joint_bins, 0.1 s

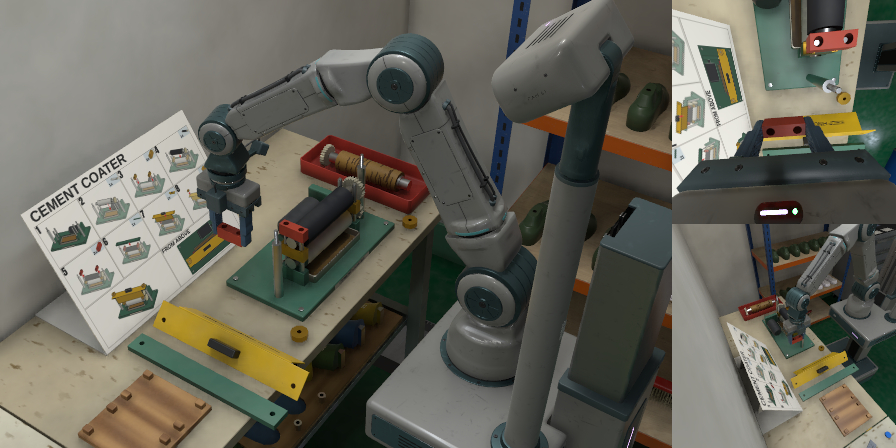R joints -3 24 11 101 -5 55 104, 548 106 175, 1 0 -100, -100 -5 -1, 55. Torso joints 484. Base. Camera -352 1030 1208, 46 -64 -62, -81 -59 1

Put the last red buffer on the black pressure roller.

136 124 126 132 130 128 118 117 128 128 128 128
